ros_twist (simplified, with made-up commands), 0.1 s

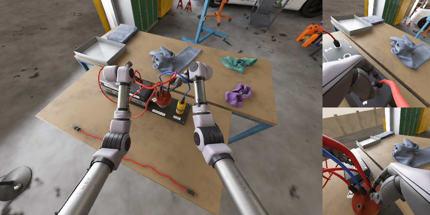R 684 -54 172, -36 59 -72, 93 33 -19, 3, tips 15 33 124, 21 57 125, 5 45 63, -12 43 56, -28 40 51. L 741 138 174, 12 -67 -73, -80 -50 34, 5, tips 8 -31 124, 21 -58 125, 5 -45 63, -12 -43 55, -28 -40 51. Base. Head 0 59. Camera 228 0 697, 51 0 -86, 0 -100 0

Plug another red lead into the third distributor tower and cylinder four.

right_twist: {linear: {x: -0.004, y: -0.002, z: 0.004}, angular: {x: 0.00, y: 0.00, z: 0.00}}
right_gripper: {position: 0.000}
right_thumb: {thumb_x: 0.000, thumb_y: 0.000, thumb_z: 0.000}
right_index: {index_x: 0.000, index_y: 0.000, index_z: 0.000}
right_middle: {middle_x: 0.000, middle_y: 0.000, middle_z: 0.000}
right_ring: {ring_x: 0.000, ring_y: 0.000, ring_z: 0.000}
right_little: {little_x: 0.000, little_y: 0.000, little_z: 0.000}
left_twist: {linear: {x: 0.000, y: 0.000, z: 0.000}, angular: {x: 0.00, y: 0.00, z: 0.00}}
left_gripper: {position: 0.000}
left_thumb: {thumb_x: 0.000, thumb_y: 0.000, thumb_z: 0.000}
left_index: {index_x: 0.000, index_y: 0.000, index_z: 0.000}
left_middle: {middle_x: 0.000, middle_y: 0.000, middle_z: 0.000}
left_ring: {ring_x: 0.000, ring_y: 0.000, ring_z: 0.000}
left_little: {little_x: 0.000, little_y: 0.000, little_z: 0.000}
cmd_vel: {linear: {x: 0.000, y: 0.000}, angular: {z: 0.00}}
head: {pan: 0.00, tilt: 0.00}
